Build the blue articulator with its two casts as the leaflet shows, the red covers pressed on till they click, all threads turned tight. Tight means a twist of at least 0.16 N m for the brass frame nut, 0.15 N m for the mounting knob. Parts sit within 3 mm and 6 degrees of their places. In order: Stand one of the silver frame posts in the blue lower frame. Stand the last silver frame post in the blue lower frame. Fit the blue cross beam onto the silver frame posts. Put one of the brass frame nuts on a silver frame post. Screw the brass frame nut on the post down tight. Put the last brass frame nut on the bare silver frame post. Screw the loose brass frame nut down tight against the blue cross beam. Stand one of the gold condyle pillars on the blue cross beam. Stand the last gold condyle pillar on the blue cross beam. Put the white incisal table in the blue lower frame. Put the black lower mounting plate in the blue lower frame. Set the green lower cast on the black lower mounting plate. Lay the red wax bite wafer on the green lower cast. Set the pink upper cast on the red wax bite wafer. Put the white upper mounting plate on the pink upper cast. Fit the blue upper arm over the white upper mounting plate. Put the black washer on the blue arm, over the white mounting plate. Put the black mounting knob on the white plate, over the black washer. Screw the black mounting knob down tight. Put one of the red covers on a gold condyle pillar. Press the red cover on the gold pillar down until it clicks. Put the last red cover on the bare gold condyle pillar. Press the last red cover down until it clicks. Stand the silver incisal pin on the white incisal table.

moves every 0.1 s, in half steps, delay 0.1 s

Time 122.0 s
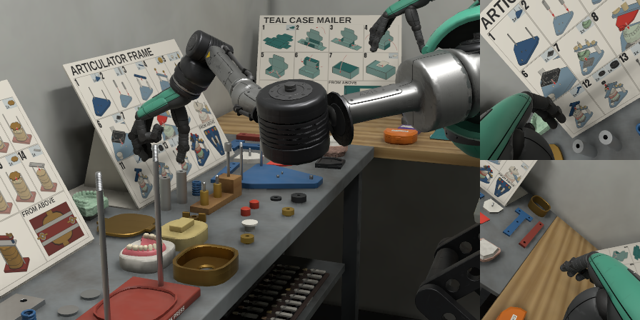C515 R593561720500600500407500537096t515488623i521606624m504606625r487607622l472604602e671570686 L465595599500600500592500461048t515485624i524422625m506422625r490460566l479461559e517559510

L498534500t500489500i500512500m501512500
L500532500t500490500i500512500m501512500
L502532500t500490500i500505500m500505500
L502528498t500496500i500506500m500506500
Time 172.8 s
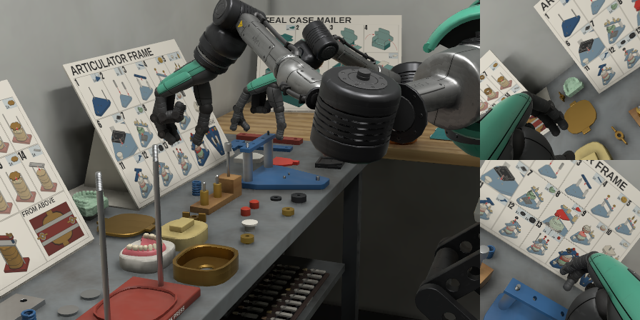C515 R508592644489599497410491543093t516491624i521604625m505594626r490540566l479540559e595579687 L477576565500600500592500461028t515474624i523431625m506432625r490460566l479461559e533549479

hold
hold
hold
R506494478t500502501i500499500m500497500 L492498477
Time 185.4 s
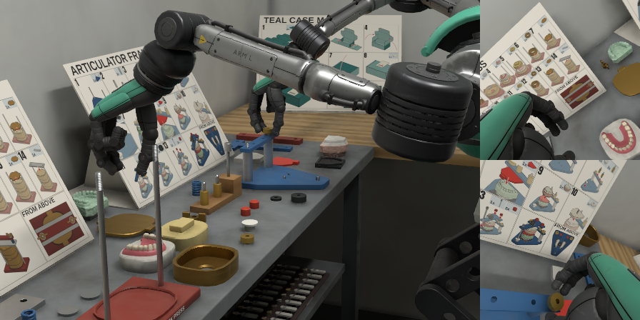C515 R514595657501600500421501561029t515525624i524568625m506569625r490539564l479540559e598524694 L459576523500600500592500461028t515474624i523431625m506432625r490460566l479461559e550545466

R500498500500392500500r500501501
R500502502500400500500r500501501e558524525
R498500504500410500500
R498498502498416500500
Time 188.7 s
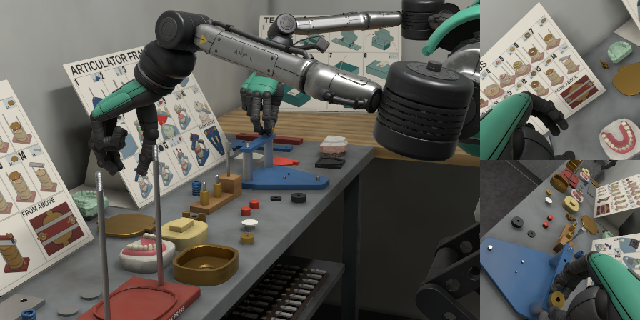C515 R514594657501600501446501416013t514533623i524561624m505561624r491540559l479541554e602541700 L459576523500600500592500461028t515474624i523431625m506432625r490460566l479461559e550545466

R500498500498594502500t504521493m500491497l500500498
R500498500498590502500t504520493i498490497l500501498
R500500500500588502500t503518494i498491497m500492497r499501499
R498500498500588502500t503515495i498493498m500493497
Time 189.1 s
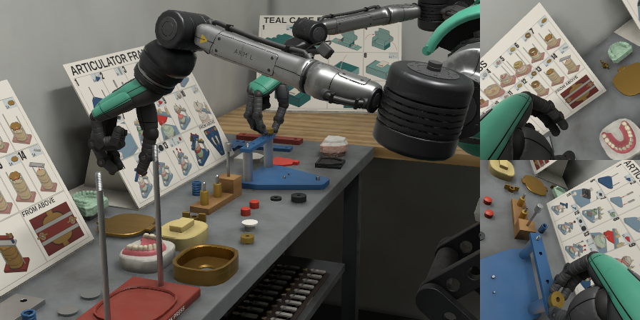C515 R515595657500600500403500474013t514533623i524561625m506561625r490541557l478541552e612536702 L459576522500600500592500461028t515474624i523431625m506432625r490460566l479461559e550545466

R498500500500590500500t503513496i498494498m500494498r499501499e474496494
R498500500500596500500t503512496m500495498r500502499
R498500500500602500500t503511497i498495498
R498500500500608500500m500496498e418486467
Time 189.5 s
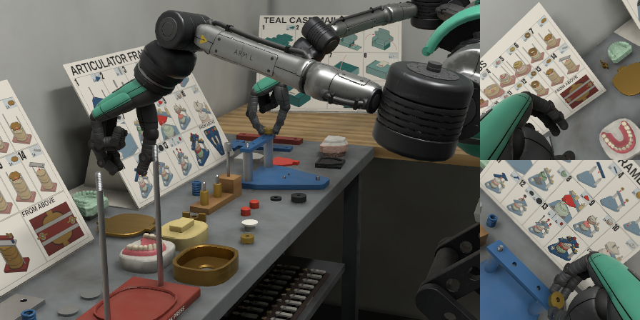C515 R514595656500600499408500540014t514532624i524561625m506561625r490543556l478542551e604535700 L459576523500600500592500461028t515474624i523431625m506432625r490460566l479461559e550545466

R498500502500608500500
R500500502502608500500t503513496m500495498e410480448
R500500502502608498500t504514495i499494498
R500500502500610498500t504515495e417486437
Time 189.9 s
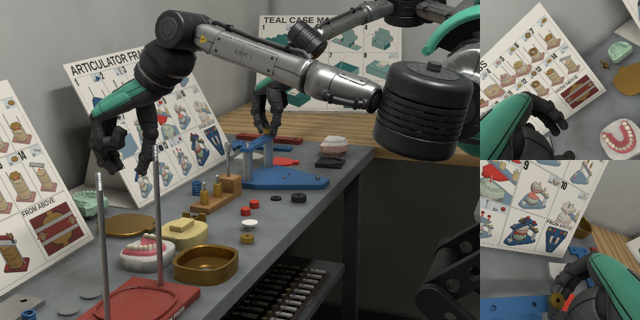C515 R514595656499600499462500592014t514531624i523561624m505561624r490543556l478542551e587532690 L459576522500600500592500461028t515474624i523431625m506432625r490460566l479461559e550545466

R500500502500608498500t504516495e426464428
R500500502500608496500t504517495i499493498m500494498e438446423
R500498502500606498500t504518495e446452423
R500498502500586498500e461476442
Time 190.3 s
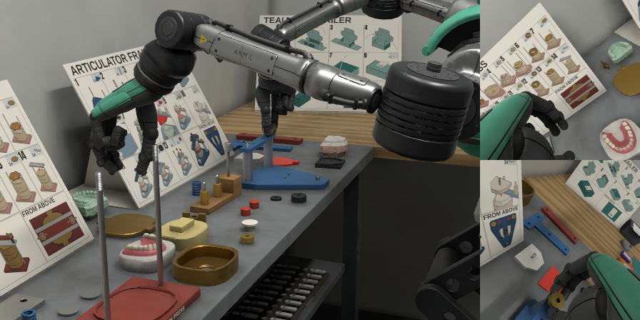C515 R514595656499600500536500593013t514532624i524561624m505561624r490543556l478542551e574524675 L459576522500600500592500461028t515474624i523431625m506432625r490460566l479461559e550545466

R500498502500560498500t504517495e473488462
R502498502498532498500t504515495
Rt504513496i499494498m501495498
R502500502500504498500t504512496i499495498m501496498
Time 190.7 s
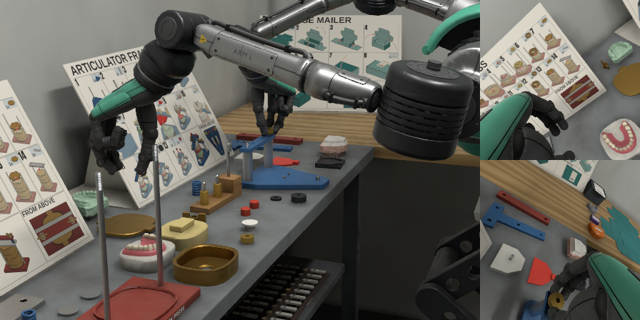C515 R514595656499600500560500580014t513532624i524561625m506561625r490543556l478542551e571522670 L459576522500600500592500461028t515474624i523431625m506432625r490460566l479461559e550544466

Rt504512497i499496499
R500498502t504511497
Rt503509497i499497499m500497499
R500498502498498500500t501504499i500499499m500499499
Rt500499500i500500499m500501500
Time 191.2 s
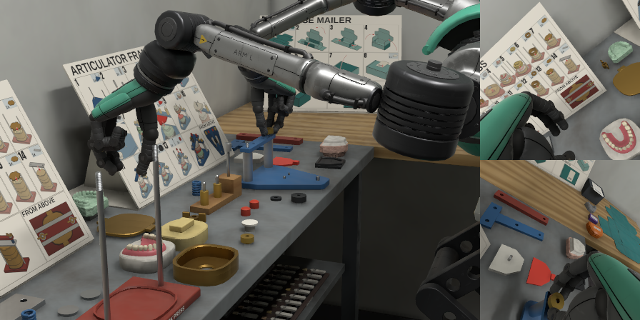C515 R514595657500600501561500579015t513531624i524560625m506561625r490543556l478542551e571522670 L459576522500600500592500461028t515474624i523431625m506432625r490460566l479461559e550544466

R500496500t500499500i500501500
R500496500500498498500t500499500i500502500m500502500
R500498498500492498500t501499500i500503501m500502500
R502500498500484498500t501496500i500505501m500505500r500499501l500500501e506490501
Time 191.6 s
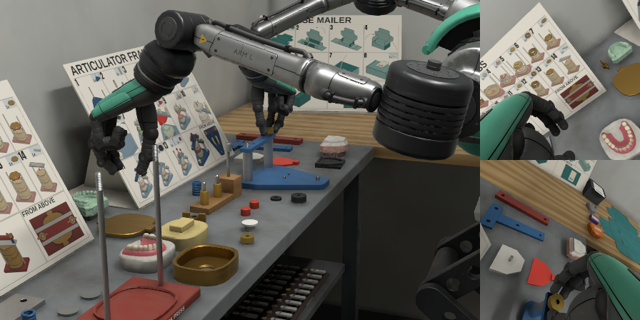C515 R514594657500600501560500580019t513529624i524562624m506563625r490543556l478542551e571522670 L459576523500600500592500461028t515474624i523431625m506432625r490460566l479461559e550544466

R502500498498452500500i500505501r500498504
R502500500500416498500t501497500i500504500m500504500r500499503l501498505e536472529
R500498500500394498500r500499507l500499503
R502498500500390500500i500502500r500499505l501497504e560470547
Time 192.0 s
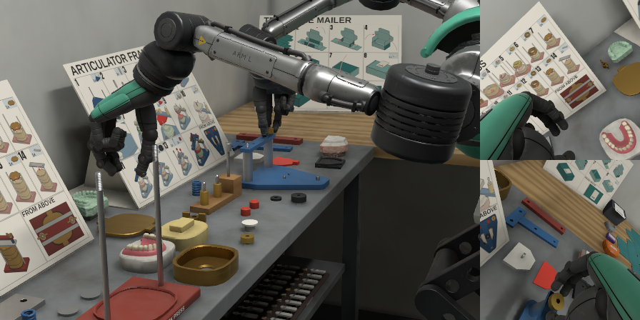C515 R514594657500600500521500598027t514525624i524567625m506568625r490542559l479540554e577517675 L459576523500600500592500461028t515474624i523431625m506432625r490460566l479461559e550545466

R502500500500390500500t501500500r500500504l501498503
R502500500502390500500r500500502l501499503
R500500500502390498500r500500502e581504561
R502500500500390498500e589528568
